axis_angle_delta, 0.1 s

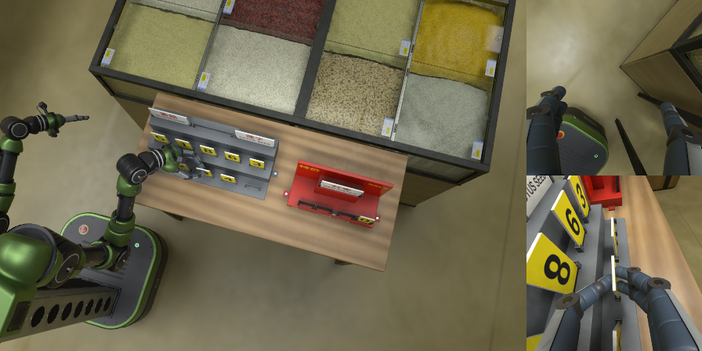R 460 -446 857, 6 -75 -66, -100 -4 -4, 0, tips 0 -7 144, 12 8 146, -12 8 146. L 531 159 661, 28 -1 -96, 59 -78 18, 126, tips 0 75 145, 12 -74 147, -12 -74 147. Base. Camera 191 -761 2210, 22 8 -97, 27 -96 -1

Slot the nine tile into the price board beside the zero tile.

right position: 0.1 0.1 0.5; thumb: 0.0 2.6 -1.6; index: 0.0 -2.3 -1.2; middle: 0.0 -2.1 -1.1
left position: 0.0 0.0 0.0
base: 0.0 0.0 0.0
